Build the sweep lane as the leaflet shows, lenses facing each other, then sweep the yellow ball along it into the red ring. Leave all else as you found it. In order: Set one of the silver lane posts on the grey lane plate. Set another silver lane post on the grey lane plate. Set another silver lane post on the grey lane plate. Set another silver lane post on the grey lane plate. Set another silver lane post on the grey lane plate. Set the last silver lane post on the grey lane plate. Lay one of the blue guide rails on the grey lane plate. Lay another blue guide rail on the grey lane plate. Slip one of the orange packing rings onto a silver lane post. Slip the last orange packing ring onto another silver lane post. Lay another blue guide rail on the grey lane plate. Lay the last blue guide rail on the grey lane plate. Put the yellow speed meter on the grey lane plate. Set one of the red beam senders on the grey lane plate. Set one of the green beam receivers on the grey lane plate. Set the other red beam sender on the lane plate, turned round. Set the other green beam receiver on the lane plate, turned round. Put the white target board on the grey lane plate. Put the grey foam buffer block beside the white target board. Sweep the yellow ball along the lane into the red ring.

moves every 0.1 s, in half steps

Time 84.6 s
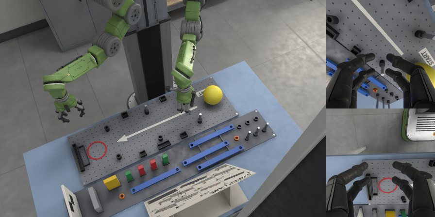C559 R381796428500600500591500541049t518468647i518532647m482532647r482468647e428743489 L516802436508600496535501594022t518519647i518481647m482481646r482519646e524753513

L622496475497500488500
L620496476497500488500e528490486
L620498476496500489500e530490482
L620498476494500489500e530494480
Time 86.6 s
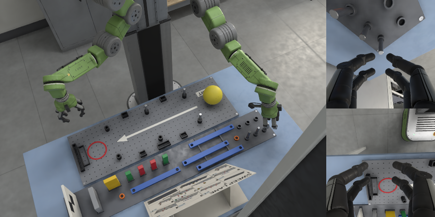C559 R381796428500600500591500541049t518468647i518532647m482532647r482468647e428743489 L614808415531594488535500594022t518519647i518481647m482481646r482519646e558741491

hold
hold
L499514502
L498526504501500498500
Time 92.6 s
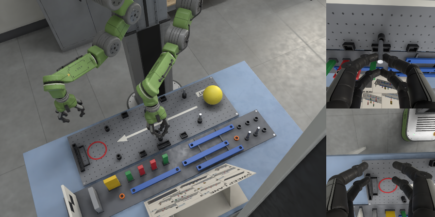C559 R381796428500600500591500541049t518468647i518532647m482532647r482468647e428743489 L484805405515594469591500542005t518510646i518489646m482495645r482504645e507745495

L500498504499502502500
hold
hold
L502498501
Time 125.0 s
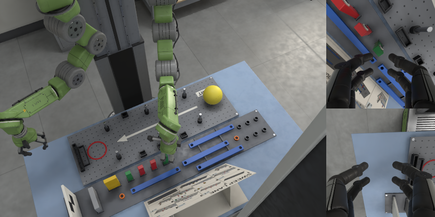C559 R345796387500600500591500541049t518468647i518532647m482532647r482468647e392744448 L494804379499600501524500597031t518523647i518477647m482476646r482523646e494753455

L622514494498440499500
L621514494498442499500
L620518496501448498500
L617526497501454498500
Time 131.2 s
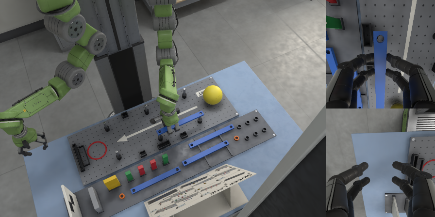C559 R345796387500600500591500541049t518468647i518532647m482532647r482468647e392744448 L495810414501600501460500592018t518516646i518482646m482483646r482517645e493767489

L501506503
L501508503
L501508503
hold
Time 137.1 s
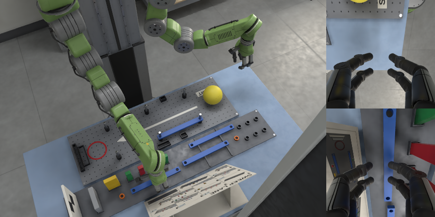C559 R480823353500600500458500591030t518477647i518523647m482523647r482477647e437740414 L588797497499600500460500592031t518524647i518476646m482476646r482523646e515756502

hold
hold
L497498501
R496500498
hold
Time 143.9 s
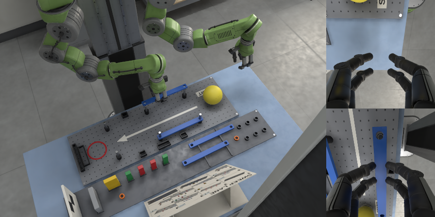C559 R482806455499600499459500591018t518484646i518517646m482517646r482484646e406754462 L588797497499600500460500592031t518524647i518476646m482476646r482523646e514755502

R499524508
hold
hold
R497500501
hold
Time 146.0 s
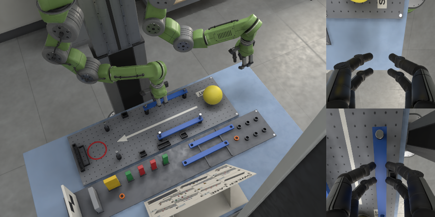C559 R482817455499600500459499591018t518484646i518517646m482517646r482484646e406758462 L588797497499600500460500592031t518524647i518476646m482476646r482523646e514755502

R497532501
R497528501
R497516501
hold
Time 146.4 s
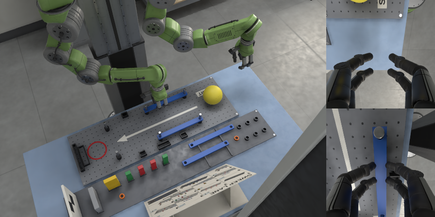C559 R482822455499600500459499591017t518484646i518517646m482517646r482484646e406760462 L588796497499600500460500592031t518524647i518476646m482476646r482523646e514755502

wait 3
Rt500513495i500481493m500481493r500518493
Rt500499500i500499500m500499500r500501500
Ri500501500m500501500r500499500
Rt500499500i500501500m500501500r500499500
R498502499t500499500i500501500m500501500r500499500
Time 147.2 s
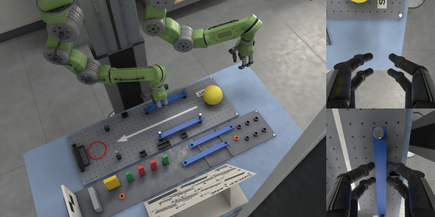C559 R482822455500600500459499591022t518482646i518519646m482520646r482482646e405760462 L588797497499600500460500592031t518524647i518476646m482476646r482523646e514755502

Rt500498500i500502500m500502500r500498500
Rt500496500i500504500m500504500r500497500
hold
Ri500502500m500502500r500497500
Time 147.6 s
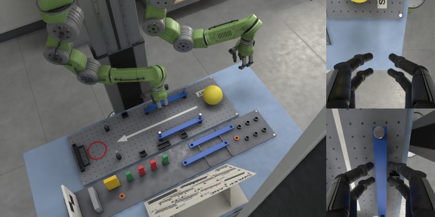C559 R482822455500600501459499591029t518478646i518523646m482523646r482479646e405760462 L588797497499600500460500592031t518524647i518476646m482476646r482523646e514755502

Rt500499500
Rt500499500r500498500
hold
Ri500501500
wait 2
R496476498
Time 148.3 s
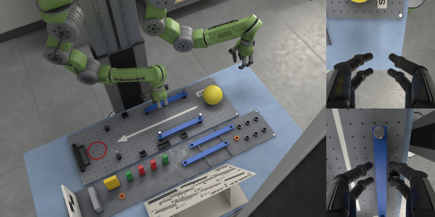C559 R482822455500600501459499591032t518477646i518524647m482523646r482477646e405760462 L588797497499600500460500592031t518524647i518476646m482476646r482523646e514755502

R495454491
R493448466500504500500
R490454439499506502500
R486460411499508502500
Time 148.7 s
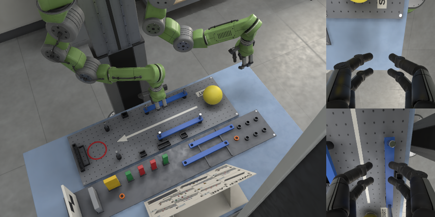C559 R481811446500600501461499592032t518477646i518524647m482523646r482477646e406757462 L588796497499600500460500592031t518524647i518476646m482476646r482523646e514755502

R482468392500510500500
R478478381498512499500
R474482380497514501500
R471488381497516501500
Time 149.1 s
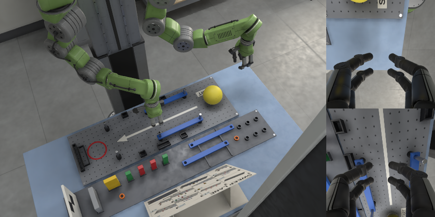C559 R477806420500600501470499595032t518477646i518524647m482523646r482477646e410755459 L588797497499600500460500592031t518524647i518476646m482476646r482523646e514755502

R471490382497518501500
R466490383497518501500
R464490382497518501500
R459492384497518501500
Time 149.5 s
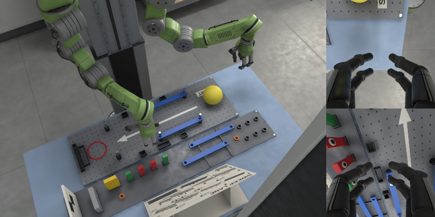C559 R470804395500600501483499599032t518477646i518524647m482523646r482477646e416753451 L588797497499600500460500592031t518524647i518476646m482476646r482523646e514755502

R456492387497518501500
R450490389498518499500
R448490390498518499500
R446492389497518501500
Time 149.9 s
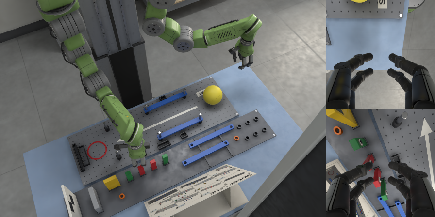C559 R461803374500600501495499600032t518477646i518524647m482523646r482477646e419750438 L588797497499600500460500592031t518524647i518476646m482476646r482523646e514755502

R443496390497516501500
R441500391497514501500
R441506396497512501500
R445520406497510501500
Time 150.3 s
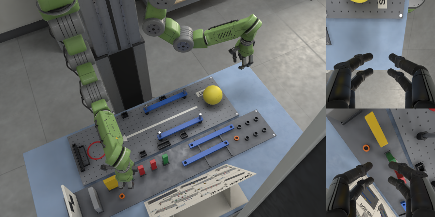C559 R450803351500600501505499600032t518477646i518524647m482523646r482476646e420745422 L588796497499600500460500592031t518524647i518476646m482476646r482523646e514755502

R452532420497508501500
R468538449
R485538478496502498500
R495526496
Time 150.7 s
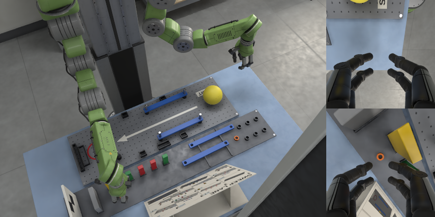C559 R443811339499600501509499600032t518477646i518524647m482523646r482476646e419743412 L588796497499600500460500592031t518524647i518476646m482476646r482523646e514755502

hold
hold
hold
R502514501
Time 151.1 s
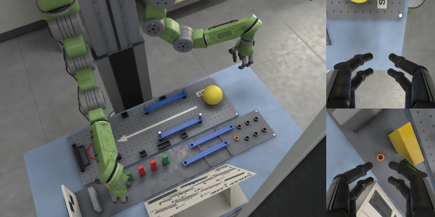C559 R443812339500600500509500600032t518477646i518524647m482523646r482476646e419744412 L588796497499600500460500592031t518524647i518476646m482476646r482523646e514755502

R504532502
R501542503
R498542504
R499542502
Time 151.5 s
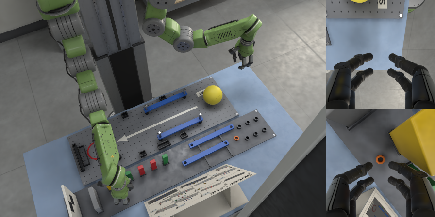C559 R443821339500600500509500600032t518477646i518524647m482523646r482476646e420745412 L588796497499600500460500592031t518524647i518476646m482476646r482523646e514755502

R499542502
R497538501
R497534501
R497520501
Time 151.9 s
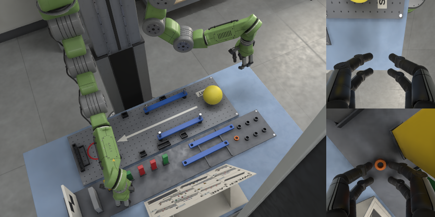C559 R443829339500600500509500600032t518477646i518524646m482523646r482477646e420746410 L588796497499600500460500592031t518524647i518476646m482476646r482523646e514755502

hold
Rt500504500i500496500m500496500r500504500
hold
Rt500504500
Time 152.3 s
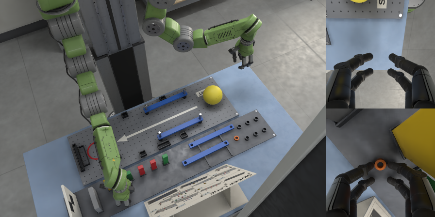C559 R443829339500600500509500600026t518480646i518522646m482521646r482479646e420746410 L588797497499600500460500592031t518524647i518476646m482476646r482523646e514755502

Rt500504500i500496500m500496500r500504500
Rt500504500
Rt500504501i500496501m500496501r500504501
Rt500499500i500501500m500496500r500504500
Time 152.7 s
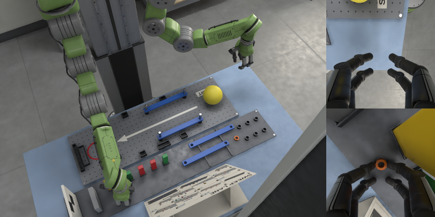C559 R443829339500600500509500600022t518483647i518520647m482517647r482483647e420746410 L588796497499600500460500592031t518524647i518476646m482476646r482523646e514755502

Rt500499500i500501500m500496500r500504500
Rm500495500r500505500
hold
Rm500496500r500504500
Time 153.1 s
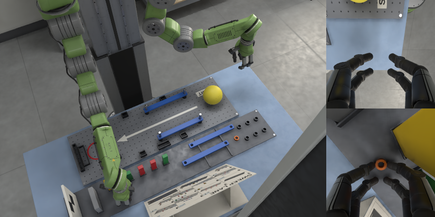C559 R444829339500600500509500600023t518482647i518521646m482513646r482487646e420746410 L588796497499600500460500592031t518524647i518476646m482476646r482523646e514755502

Rm500496500r500505500
Rm500496500
Rm500496500r500504500
Rm500496500r500504500
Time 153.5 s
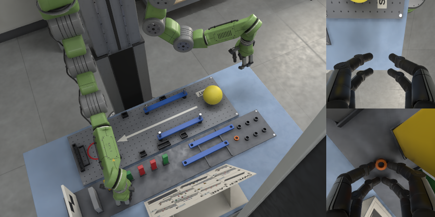C559 R443829339500600500509500600023t518482647i518521646m482508646r482493646e420746410 L588796497499600500460500592031t518524647i518476646m482476646r482523646e514755502

Rm500496500r500504500
Rt500504499i500495499m500496498r500505498
Rt500511496i500485495m500486493r500514493
Rt500518493i500475490m500477487r500523487
Rt500518492i500475489m500476486r500524486
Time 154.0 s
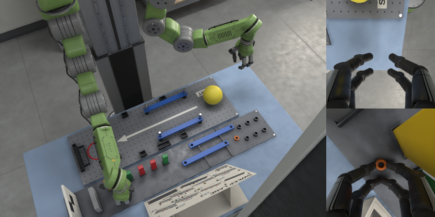C559 R443829339500600500509500600018t518484646i518518646m482506645r482495646e420746410 L588796497499600500460500592031t518524647i518476646m482476646r482523646e514755502

hold
Ri500476490
hold
hold
R498478505500504500500
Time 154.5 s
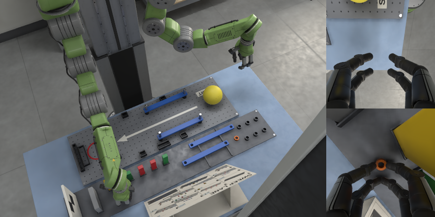C559 R443829339500600500509501600017t518485646i518518645m482505645r482495645e420746410 L588796497499600500460500592031t518524647i518476646m482476646r482523646e514755502

R499448506500510500500
R502412510500522500500
R504390521503536499500
R510384542503552499500
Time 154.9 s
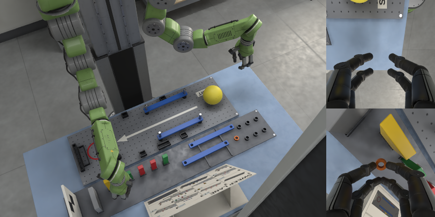C559 R444810342500600499530501596017t518485646i518518645m482505645r482495645e419746415 L588796497499600500460500592031t518524647i518476646m482476646r482523646e514755502

R514398563502560501500e498490545 Le500502500
R513430586502564501500
R505462603502566501500
R485492614503564499500
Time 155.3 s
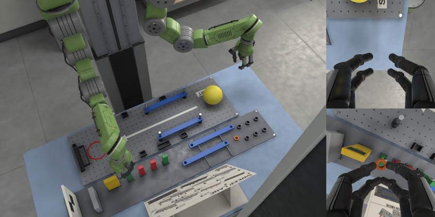C559 R446797361500600498570501572017t518485646i518518645m482505645r482495645e417748429 L588797497499600500460500592031t518524647i518476646m482476646r482523646e514755502

R463508615503562499500
R446526603504552500500
R444536584504540500500
R461542550502524501500
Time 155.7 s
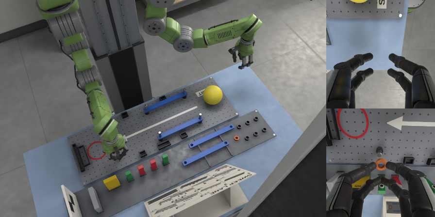C559 R436803381500600499590500544017t518485646i518518645m482505645r482495645e408755450 L588796497499600500460500592031t518524647i518476646m482476646r482523646e514755502

R481542522502512501500
R495528507
R497510501
hold
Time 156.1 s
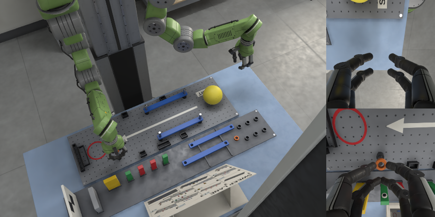C559 R435808382500600500591500541017t518485646i518518645m482505645r482495645e407758453 L588797497499600500460500592031t518524647i518476646m482476646r482523646e514755502

hold
hold
hold
hold
R499500502
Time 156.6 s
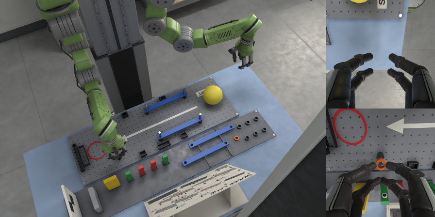C559 R434808382500600500591500541017t518485646i518518645m482505645r482495645e407758453 L588796497499600500460500592031t518524647i518476646m482476646r482523646e514755502

hold
hold
hold
R496500500
R495502496
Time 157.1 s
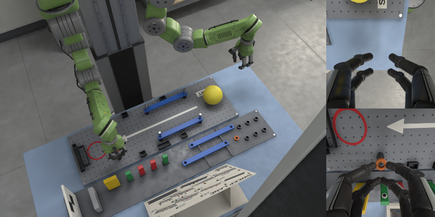C559 R434808382500600500591500541017t518485646i518518645m482505645r482495645e407758453 L588796497499600500460500592031t518524647i518476646m482476646r482523646e514755502

R495504496
R496504498
R497504501
R497504501
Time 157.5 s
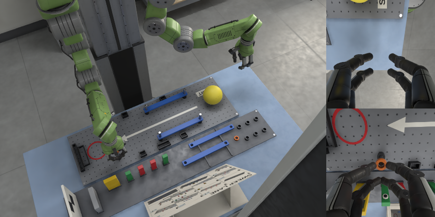C559 R434809381500600500591500541017t518485646i518518645m482505645r482495645e407758452 L588796497499600500460500592031t518524647i518476646m482476646r482523646e514755502

R497508501
R499510502
R499508502
hold
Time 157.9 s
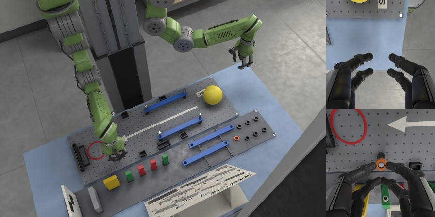C559 R434811381500600500591500541017t518485646i518518645m482505645r482495645e407759453 L588796497499600500460500592031t518524647i518476646m482476646r482523646e514755502

hold
R497500501
hold
R497506501e501514498
R499518502
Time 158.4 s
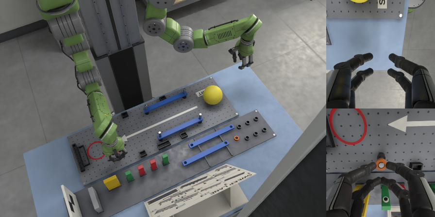C559 R434812381500600500591500541017t518485646i518518645m482505645r482495645e407760453 L588797497499600500460500592031t518524647i518476646m482476646r482523646e515755502

R499528502
R497532501
R497536503
R497534501
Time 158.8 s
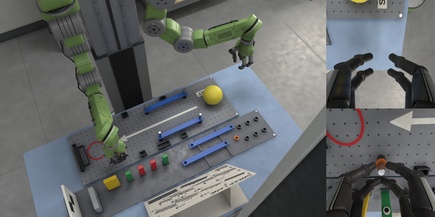C559 R434819381500600500591500541017t518485646i518518645m482505645r482495645e407762453 L588796497499600500460500592031t518524647i518476646m482476646r482523646e515756502

R499526502
R497512501
R499504502
hold
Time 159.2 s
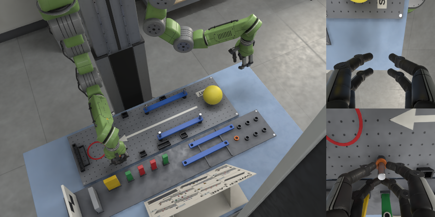C559 R434822381500600500591500541017t518485646i518518645m482505645r482495645e407763453 L588796497499600500460500592031t518524647i518476646m482476646r482523646e515756502

hold
R497500501
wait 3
R497500501
hold
hold
Rm500478486r500522486
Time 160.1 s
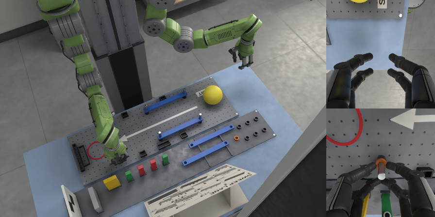C559 R434822381500600500591500541017t518485646i518518646m482506645r482495645e407763453 L588796497499600500460500592031t518524647i518476646m482476646r482523646e515756502

Rt500513495i500480492m500483490r500517490
Rt500505498i500492498m500495497r500505497
Rt500499500i500501500m500503500r500497500
Rt500499500i500501500m500504500r500496500
Rt500498500i500501500m500504500r500496500
Rt500498500i500502500m500504501r500496501
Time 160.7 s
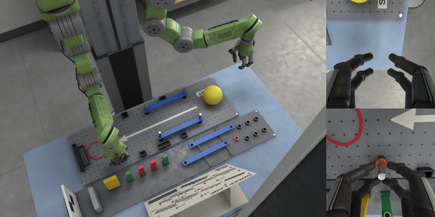C559 R434822381500600500591500541022t518482646i518520646m482510645r482491645e407763453 L588796497499600500460500592031t518524647i518476646m482476646r482523646e515756502

Rt500495500i500505500m500506501r500494501
Rt500492500i500508500m500514501r500486501
R499498502t500495501r500486501
Rt500498500i500502500
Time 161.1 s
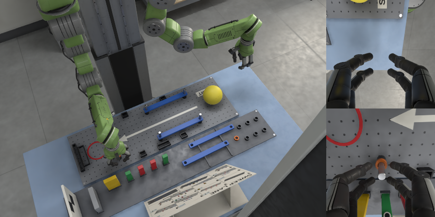C559 R434822381500600500591500541035t518476646i518527646m482521646r482480647e407763453 L588796497499600500460500592031t518524647i518476646m482476646r482523646e515756502

Ri500499500
Ri500497500r500499500
Ri500497500
hold
Ri500499501
R497496501 L496500498
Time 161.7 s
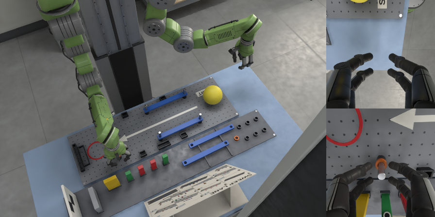C559 R434822381500600500591500541033t518476646i518524646m482524646r482475647e407763453 L588796497499600500460500592031t518524647i518476646m482476646r482523646e515756502

R497474501 L495502481501504498500
R497446501 L493506456502510496500
R492416499 L490510424501522494500
R483400495 L486516398501536492500
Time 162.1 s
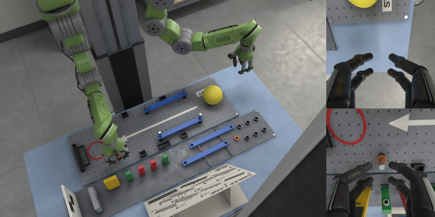C559 R434811381500600500591500541033t518476646i518524647m482524646r482475647e407760453 L587798487502600501468500595031t518524647i518476646m482476646r482523646e513757500

R461412485 L484518386500548489500
R434440476 L481518383499556487500
R405462472 L481518383498564484500
R383476473 L481518385496568485500
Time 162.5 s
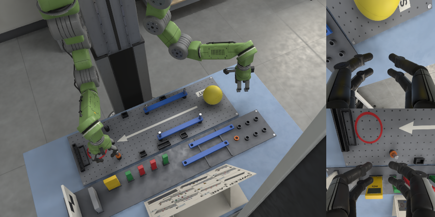C559 R421797376501600500591500541032t518476646i518524647m482524646r482475647e406755449 L584803462511599500508499600031t518524647i518476646m482476646r482523646e511760495

R374484480 L482518387494570484500
R370488487 L483518388492570483500
R370490498 L482518385491570485500
R370492507 L484518386488570488500
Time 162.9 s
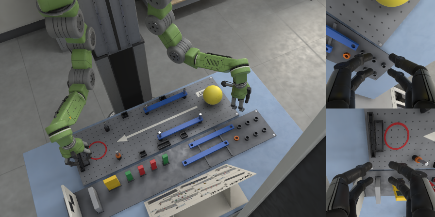C559 R397795373501600500591499541032t518476646i518524647m482524646r482475647e401752447 L582806440518598490550499586031t518524647i518476646m482476646r482523646e510762490

R371490516 L485522384487566490500
R373490525 L486526387487558490500
R376490535 L487532394488548493500
R379492543 L489538406489538495500
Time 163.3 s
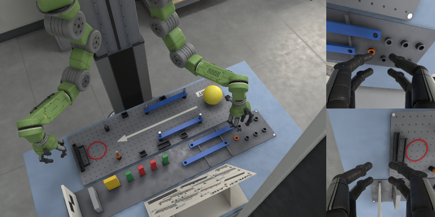C559 R367792377501600500591499541032t518476646i518524647m482524646r482475647e396749446 L578813412516595474585500552031t518524647i518476646m482476646r482523646e514762483

R389494550 L493542436493524497500
R404500550 L496540470496512498500
R432514540 L499526493496506498500
R463526525
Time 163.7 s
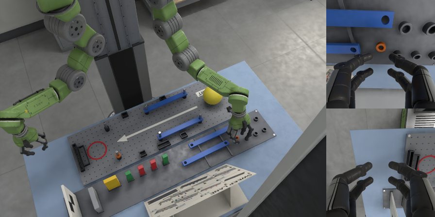C559 R347793386501600500591499541032t518476646i518524647m482524646r482475647e391748447 L577820403514594469591500541031t518524647i518476646m482476646r482523646e516761479

R484520513
R494508504
hold
hold
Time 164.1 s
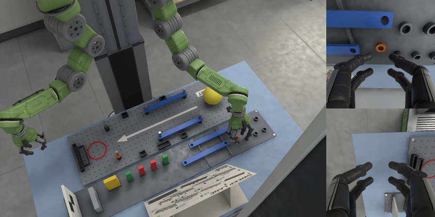C559 R345796387500600500591500541032t518476646i518524647m482524646r482475647e391750447 L577821403514594469591500541031t518524647i518476646m482476646r482523646e516761479

R501498503
hold
L500498504
L500498504
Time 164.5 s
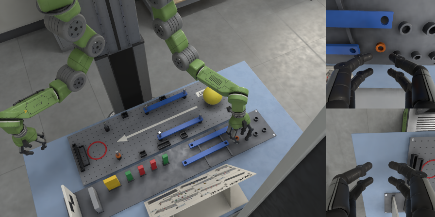C559 R345796388500600500591500541032t518476646i518524647m482524646r482475647e391750447 L577821403514594469591500541031t518524647i518476646m482476646r482523646e516761479

hold
hold
L499514502
L497530501
